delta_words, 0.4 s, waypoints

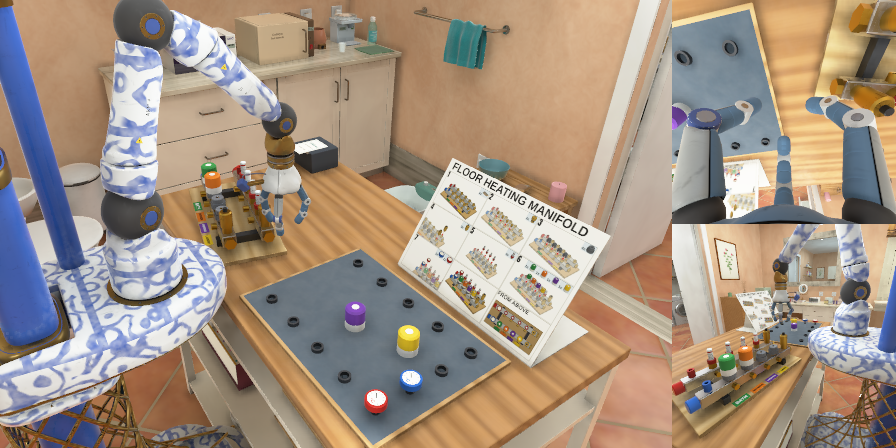R -118 649 1073, -1 100 1, 9 -1 100, 57, tips 0 -37 147, 32 18 147, -32 18 146. Base. Camera 801, 1 52 85, 100 -1 0

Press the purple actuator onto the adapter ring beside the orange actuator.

R right 107 down 28 near 126 cw 19 open 1t500500500i500500500m500500501 B500500500
